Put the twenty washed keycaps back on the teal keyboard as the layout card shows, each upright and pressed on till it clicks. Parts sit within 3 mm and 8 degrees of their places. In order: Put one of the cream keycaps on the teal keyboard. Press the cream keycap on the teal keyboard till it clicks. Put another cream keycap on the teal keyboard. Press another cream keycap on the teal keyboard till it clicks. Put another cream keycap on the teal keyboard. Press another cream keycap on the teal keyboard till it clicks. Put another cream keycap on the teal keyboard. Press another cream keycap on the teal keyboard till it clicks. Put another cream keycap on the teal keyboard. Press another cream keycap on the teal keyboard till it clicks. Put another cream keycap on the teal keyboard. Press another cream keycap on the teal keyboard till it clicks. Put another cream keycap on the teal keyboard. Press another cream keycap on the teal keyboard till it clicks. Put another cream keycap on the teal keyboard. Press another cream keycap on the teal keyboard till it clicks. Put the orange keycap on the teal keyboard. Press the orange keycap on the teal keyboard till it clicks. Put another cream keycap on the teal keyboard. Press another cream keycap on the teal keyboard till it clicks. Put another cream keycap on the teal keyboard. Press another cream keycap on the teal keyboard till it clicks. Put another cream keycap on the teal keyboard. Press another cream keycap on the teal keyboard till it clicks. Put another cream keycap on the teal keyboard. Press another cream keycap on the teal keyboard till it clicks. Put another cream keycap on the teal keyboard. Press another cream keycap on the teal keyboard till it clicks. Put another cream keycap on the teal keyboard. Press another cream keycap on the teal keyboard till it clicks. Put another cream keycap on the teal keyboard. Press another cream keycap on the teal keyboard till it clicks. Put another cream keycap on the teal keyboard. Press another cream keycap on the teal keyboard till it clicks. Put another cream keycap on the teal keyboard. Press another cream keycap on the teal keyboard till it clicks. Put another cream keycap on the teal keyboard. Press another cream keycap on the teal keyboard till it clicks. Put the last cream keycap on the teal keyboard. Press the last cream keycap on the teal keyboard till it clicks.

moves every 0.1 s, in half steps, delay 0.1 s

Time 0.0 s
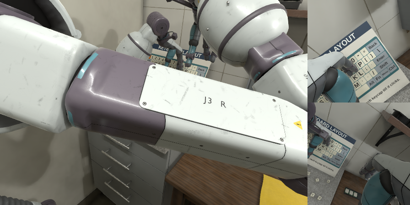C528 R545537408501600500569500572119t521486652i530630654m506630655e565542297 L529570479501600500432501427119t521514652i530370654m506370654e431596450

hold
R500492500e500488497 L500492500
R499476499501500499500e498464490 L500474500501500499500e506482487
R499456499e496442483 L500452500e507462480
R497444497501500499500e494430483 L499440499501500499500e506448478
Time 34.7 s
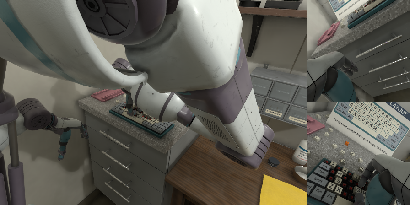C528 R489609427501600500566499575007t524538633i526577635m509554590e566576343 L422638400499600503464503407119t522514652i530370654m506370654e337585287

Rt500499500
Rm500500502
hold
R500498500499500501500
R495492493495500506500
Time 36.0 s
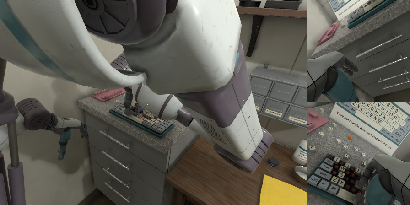C528 R486608423492599491565512575009t524537633i526579634m509554593e564578342 L422638400499600503464503407119t522514652i530370654m506370654e337585287

R497514497
R497514497
Ri499501503
R497510497
R496496496503498497500i499502504e503494508
R500480497507498493500i499502504e505488513
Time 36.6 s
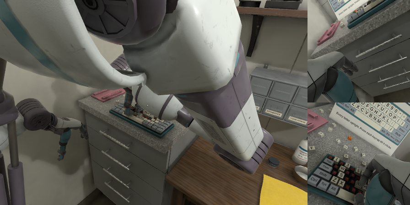C528 R486608423492599492565511575009t524537633i526579634m509554593e565577342 L422638400499600503464502407119t522514652i530370654m506370654e337585287

R523468507507500493500e516482506
R550468516504500496500i500499499e532472494
R578484524503500497500e550464478
R599494533503500497500i500499498e561458466
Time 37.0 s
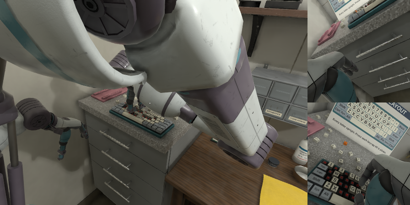C528 R493602425497600497565504576009t524537633i526580637m509554593e572572341 L422638400499600503464503407119t522514652i530370654m506370654e337585287

R608500536503500497500e562458459
R605504533504500498500i500500499e555460458
R594506531504500498500e546464461
R581508527504500498500e535470467
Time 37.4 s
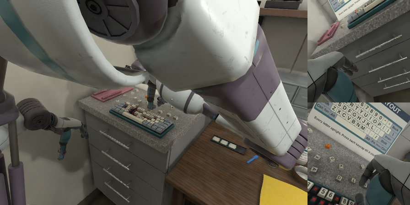C528 R516602432499600499566502576009t524537633i526579635m509554593e584563333 L422638400499600503464503407119t522514652i530370654m506370654e337585287

R559514518503500497500
R539516511
R519510506
R506502503503500500500
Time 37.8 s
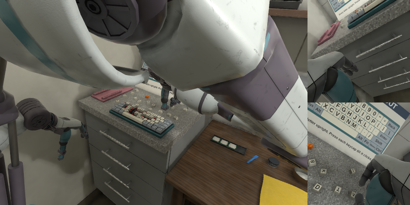C528 R528605436500600500566500576009t524537633i526579635m509554593e587560329 L422638400499600503464503407119t522514652i530370654m506370654e337585287

hold
hold
R500536500
R500568500t500501500i500499500
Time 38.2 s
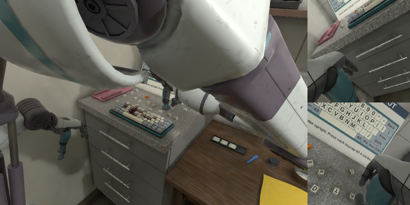C528 R528605437501600501565499576009t524537633i526579635m509554593e587561328 L422638400499600503464503407119t522514652i530370654m506370654e337585287

R499560499t500504500i500495500
R500528500e498504496
R499510499t500504500i500495500
Rt500503500i500495500
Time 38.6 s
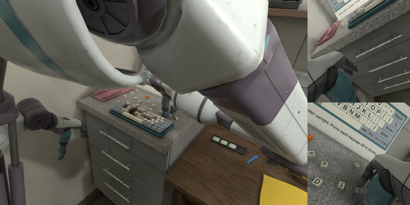C528 R528616436501600501565499576004t524541633i527575635m509554593e585563326 L422638400499600503464503407119t522514652i530370654m506370654e337585287

Rt500498500i500499500
R500502500500502500500m500500499
Rm500500498
Rt500502500i500499500
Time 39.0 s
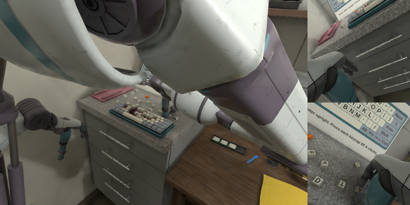C528 R528616436501600501566499575004t524539633i527574635m509554592e585564326 L422638400499600503464503407119t522514652i530370654m506370654e337585287

Rt500502500m500500498
hold
R500496500
R500480500
R496460499
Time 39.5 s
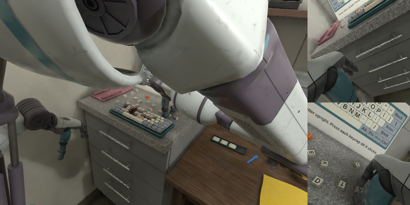C528 R528615436501600501566499575003t524540633i527574636m509554590e585563327 L422638400499600503464503407119t522514652i530370654m506370654e337585287

R474446493
R448446486500498500500e489500530
R418466480e472516540
R397488474499498499500e454534545
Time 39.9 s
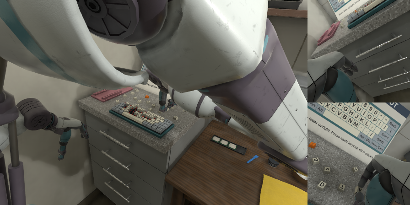C528 R521604434500600502566498575003t524540633i527574636m509554590e583564332 L422638400499600503464503407119t522514652i530370654m506370654e337585287

R388500472e441544547
R390500473e437542546
R400502474499498501500e440538543
R414502476
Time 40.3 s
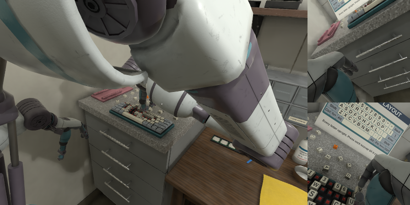C528 R496604428500600501565499576003t524540633i527574636m509554590e570573341 L422638400499600503464503407119t522514652i530370654m506370654e337585287

R438508482499498499500
R460508491
R481508497
hold
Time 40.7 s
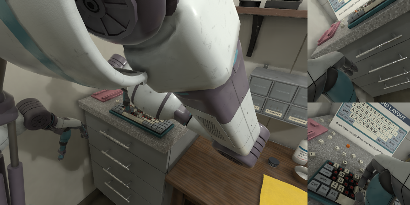C528 R484605425501600501564499577003t524540633i527574636m509554590e563577345 L422638400499600503464503407119t522514652i530370654m506370654e337585287

hold
hold
R500510497499504501500
R500518497500506500500
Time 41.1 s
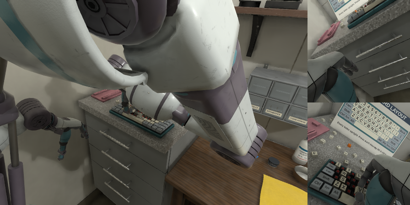C528 R484605425501600501564499577003t524540633i527574636m509554590e563578345 L422638400499600503464503407119t522514652i530370654m506370654e337585287

R499516499500504500500t500499500i500501500
R499508499
R500504500t500498500i500502500
hold
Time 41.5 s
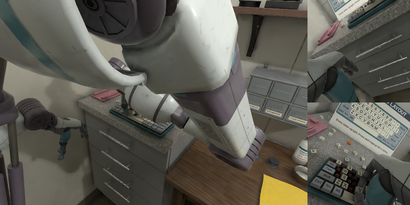C528 R484608424500600501566499575004t524539634i527574635m509554590e562579344 L422638400499600503464503407119t522514652i530370654m506370654e337585287

Rt500497500i499504501
Rt500496500i499505501
Ri499506501
Rt500498500
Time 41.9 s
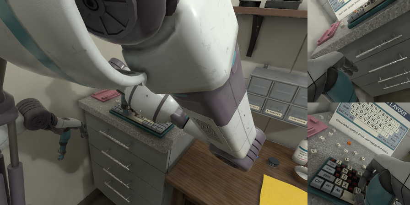C528 R484608424501600501566499575009t524536633i526576635m509554590e562579344 L422638400499600503464503407119t522514652i530370654m506370654e337585287

R500500500i499504501
R495494493495500506500
R489488485488500511500t500501500
R488490481486500512500t500502500m500500501e496502499
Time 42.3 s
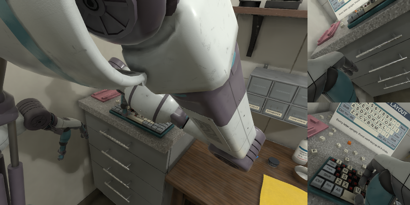C528 R483607423498600498566503575012t524535633i526581636m509554590e561579344 L422638400499600503464503407119t522514652i530370654m506370654e337585287

R488498484488500511500i500499500m500500502e497502497
R492506490492500506500
R496512496m500500502
R499516499499500501500i500499500
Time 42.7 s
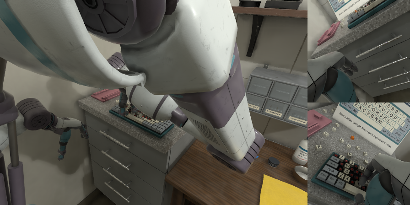C528 R481607420492599491566512574010t524537633i526580636m509554592e561580343 L422638400499600503464503407119t522514652i530370654m506370654e337585287

R499520499i500499500
hold
hold
Ri500501503
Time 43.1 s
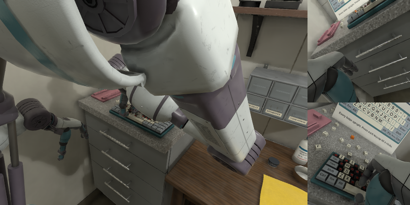C528 R481608420491599492566512574009t524537633i526578633m509554593e561580342 L422638400499600503464502407119t522514652i530370654m506370654e337585287

hold
R496512496
R496496496503498497500i499501504
R494480500508500491500
R497470530507506493500e495478547
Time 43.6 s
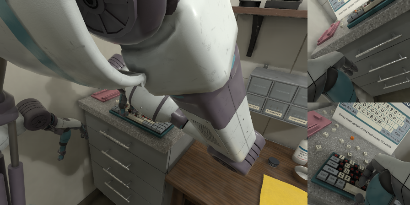C528 R481606420494600495566507574009t524537633i526580637m509554593e560580343 L422638400499600503464502407119t522514652i530370654m506370654e337585287

R500470565504512496500i500500499e501448582
R507484603501518496500e485452591
R505496629500522497500i500500498e457472583
R503500637503526497500e440484578
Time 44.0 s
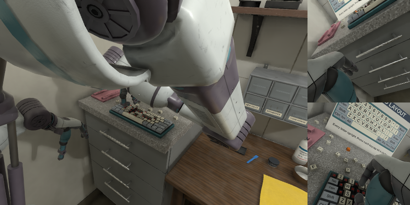C528 R482602441497600497576504565009t524537633i526580636m509554593e556572361 L422638400499600503464502407119t522514652i530370654m506370654e337585287

R504498636504526496500e437480575
R503506622504522496500e441482565
R502510605506520497500e446484554
R504516576506514497500e458490537
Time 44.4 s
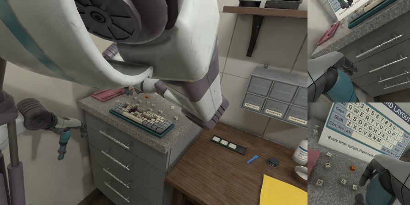C528 R483603468499600499586501551009t524537633i526580635m509554593e543568376 L422638400499600503464503407119t522514652i530370654m506370654e337585287

R503514551504508498500e473494521
R501510523504504498500e486498509
R500502506
hold
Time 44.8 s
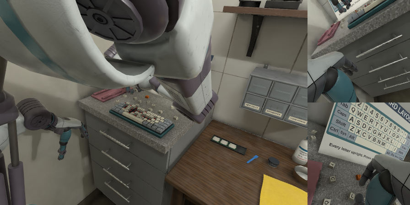C528 R483605475501600501588499547009t524537633i526580635m509554593e539567379 L422638400499600503464503407119t522514652i530370654m506370654e337585287

hold
hold
hold
R500502500
R499504499
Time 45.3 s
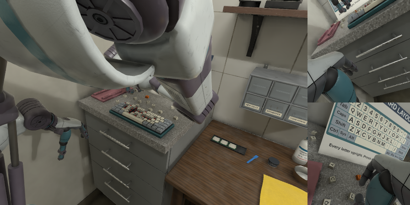C528 R483605475501600501588499547009t524537633i526580635m509554593e539567379 L422638400499600503464503407119t522514652i530370654m506370654e337585287

hold
hold
hold
R500534500
R500564500t500501500i500498500
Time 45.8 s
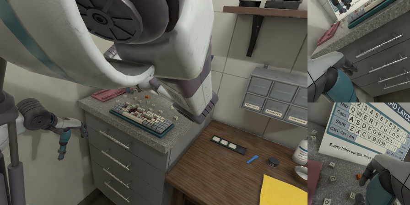C528 R483606475501600501588499547009t524537633i526580635m509554593e538568378 L422638400499600503464503407119t522514652i530370654m506370654e337585287

R499556499t501505500i501495500
R499524501
R500510500t500504500i500495500
Rt500502500i500495500
